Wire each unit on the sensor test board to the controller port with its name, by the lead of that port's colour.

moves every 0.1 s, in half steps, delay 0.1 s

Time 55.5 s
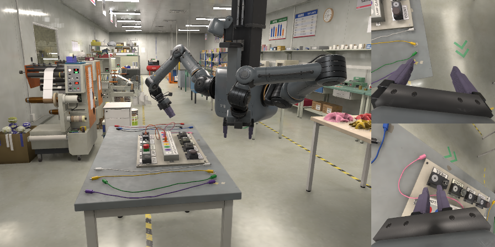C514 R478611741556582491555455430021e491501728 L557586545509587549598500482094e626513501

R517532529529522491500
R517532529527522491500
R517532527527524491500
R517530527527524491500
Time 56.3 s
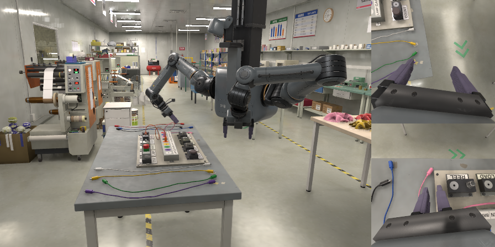C514 R485623753567575503519486403021e481514729 L557586545509587549598500482094e626513501

R505512508521518492500
R504508504514512495500
R502504502506506499500e491504495
R500502500502502500500
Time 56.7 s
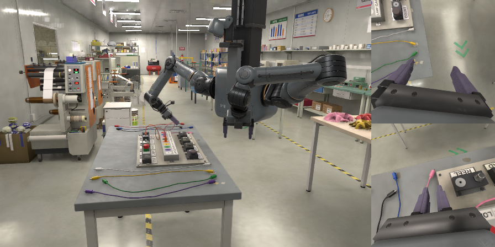C514 R486626754570571504507499400021e478517728 L557586545509587549598500482094e626513501

hold
hold
hold
R506500503500506498500
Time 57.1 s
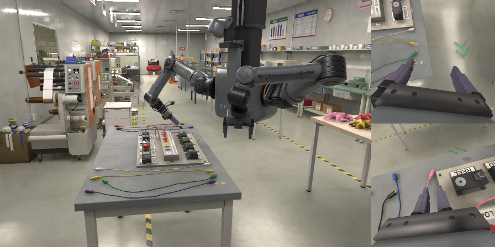C514 R486626754571571504507500400021e478517728 L557586545509587549598500482094e626513501

R515498505500514496500
R527498507499522494500
R539502510499530494500
R552516515499534492500
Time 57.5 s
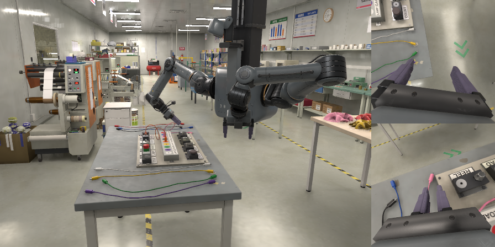C514 R491626756573568492490499400021e478519729 L557586545509587549598500482094e626513501

R556530519499534492500
R552542517497534492500
R544548514497534492500
R529538509499526494500
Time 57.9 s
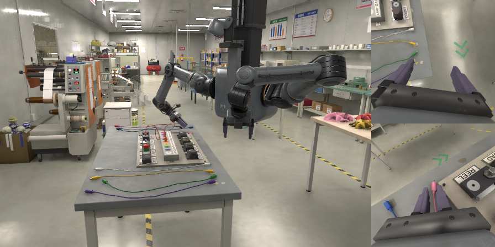C514 R503634759573563472464499407021e477530732 L557586545509587549598500482094e626513501

R516524504502516496500
R506512501500508500500
hold
hold
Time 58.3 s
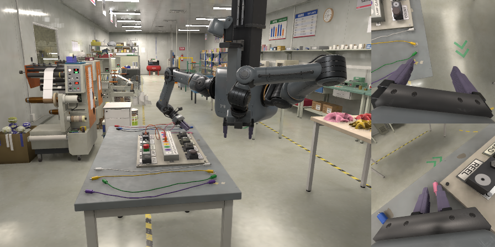C514 R505638760571562466457500410021e477534733 L557586545509587549598500482094e626513501

hold
R507500493
R515502487
R519502484502500498500
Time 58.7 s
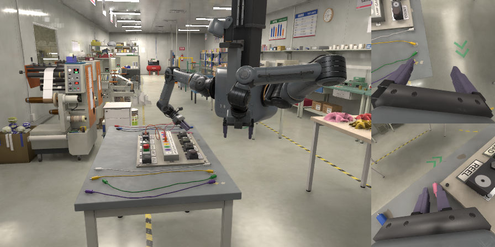C514 R506638759571562466457500410021e478532734 L557586545509587549598500482094e626513501

R517504484
R509514491500500500500
R504522498
R500522500
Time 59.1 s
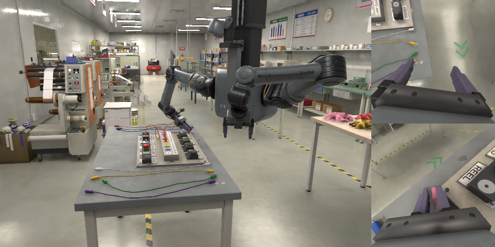C514 R509641756571561466457500410021e479533734 L557586545509587549598500482094e626513501

R500518500
hold
R500502500
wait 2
R500502500500500500479
hold
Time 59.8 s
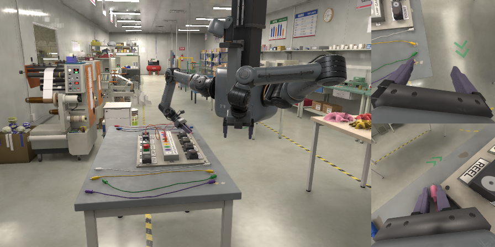C514 R509643756571561466457500410021e478535734 L557586545509587549598500482094e626513501

hold
R500502502
hold
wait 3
R500496502
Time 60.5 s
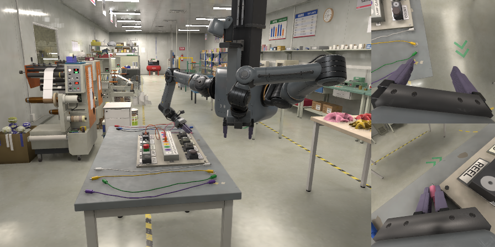C514 R509643756571561466457500410015e478535734 L557586545509587549598500482094e626513501

R498492502500498502500
R492482501497492508500
R486472497491486515500
R477460494488482519500
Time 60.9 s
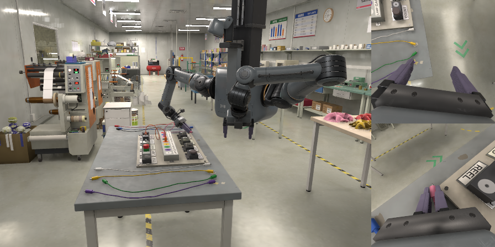C514 R507639756569565468462495407015e481529735 L557586545509587549598500482094e626513501

R469452493484478522500
R461444490484476524500
R455438488484476524500
R451434487482476524500
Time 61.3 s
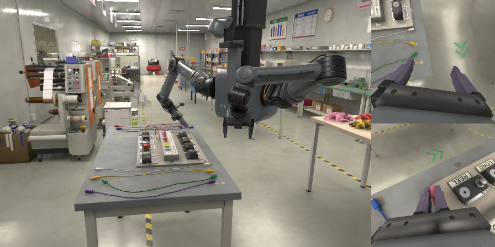C514 R499627754563573472482479404015e486514733 L557586545509587549598500482094e626513501

R448432485482478524500
R448434485484478524500
R448438485484476524500
R446448485482476524500
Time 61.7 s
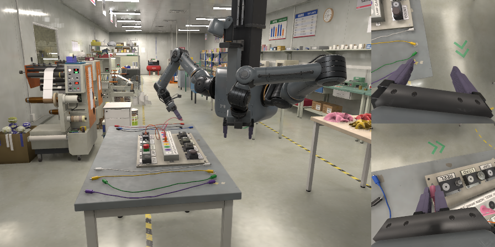C514 R487612751553580473505466406015e491500728 L557586545509587549598500482094e626513501

R446458485482476524500
R448468485484476524500
R448476485484478524500
R448488483484478524500
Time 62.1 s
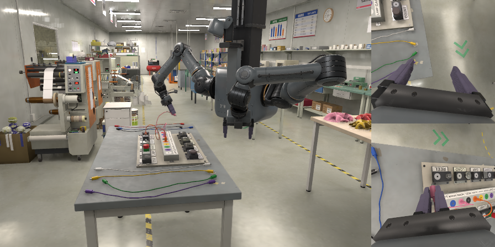C514 R475605747543586472529457414015e494495725 L557586545509587549598500482094e626513501

R448496483484476524500
R446500485484476526500
R446500485484476526500
R448500483484476524500
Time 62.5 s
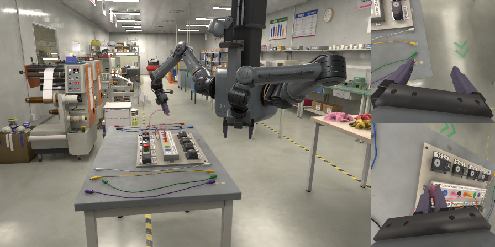C514 R464604744532589468552455427014e496495726 L557586545509587549598500482094e626513501

R448502483484476524500
R446502483484476526500
R446500483482478526500
R448498481482478524500
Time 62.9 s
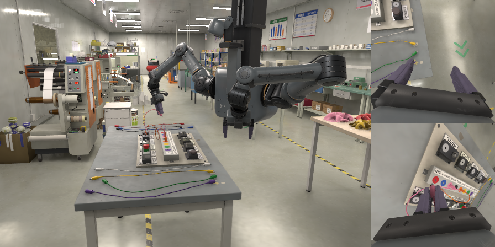C514 R452604740522590462572459444014e497497728 L557586545509587549598500482094e626513501

R448498483484476524500
R448500483484476526500
R448500483484476526500
R450500483484476524500
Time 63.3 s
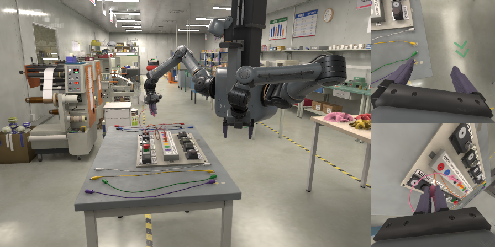C514 R440604736513588454588468464014e495501731 L557586545509587549598500482094e626513501

R452500482484476524500
R458506484484478526500
R465518487484478526500
R475534490484478524500
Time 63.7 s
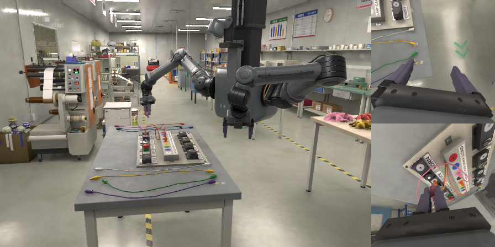C514 R431606733506583445597482484014e493508733 L557586545509587549598500482094e626513501

R481548492486478521500
R489560495489484515500
R496566496495492509500
R498562498
